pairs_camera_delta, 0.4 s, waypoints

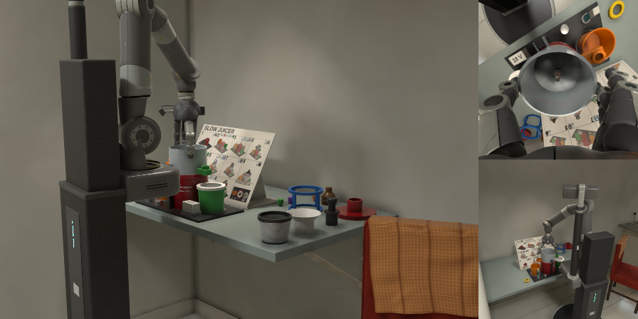R -187 -40 2285, 1 98 17, -20 -17 96, 131, tips 0 -80 177, 30 95 177, 0 75 179, -30 95 176. Base. Camera 1317, -1 -98 -17

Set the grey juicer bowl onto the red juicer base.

position x=+0 y=+1 z=+0 rotation rx=-0.1 ry=+0.0 rz=+0.0 grip=+10 thumb thumb_x=+0 thumb_y=-5 thumb_z=+1 index index_x=+0 index_y=+0 index_z=+0 middle middle_x=+0 middle_y=+5 middle_z=+1 ring ring_x=+0 ring_y=+0 ring_z=+0 | base forward=+0 left=+0 turn_left=+0.0
